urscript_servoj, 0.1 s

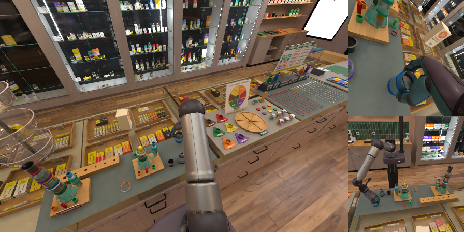R joints 20 67 -18 67 -117 -64 55, 604 -185 87, 0 -1 -100, 51 86 0, 47, tips 15 15 124, 24 78 125, 6 78 125, -10 40 60, -21 40 54. Torso joints 933. Base. Camera 21 117 866, 68 -31 -67, -41 -91 0
servoj([0.3518, 1.1658, -0.3134, 1.1770, -2.0475, -1.1205, 0.9554])
rq_move(129)
set_thumb([0.015, 0.015, 0.124])
set_index([0.024, 0.078, 0.125])
set_middle([0.006, 0.078, 0.125])
set_ring([-0.010, 0.040, 0.060])
set_little([-0.021, 0.040, 0.054])
set_torso([0.933])
set_base([0.000, 0.000, 0.0000])

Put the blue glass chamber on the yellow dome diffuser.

servoj([0.2705, 1.0216, -0.3344, 1.2834, -2.0554, -1.1179, 1.0319])
rq_move(169)
set_thumb([0.016, 0.027, 0.123])
set_index([0.023, 0.071, 0.125])
set_middle([0.006, 0.071, 0.123])
set_ring([-0.010, 0.040, 0.057])
set_little([-0.021, 0.040, 0.053])
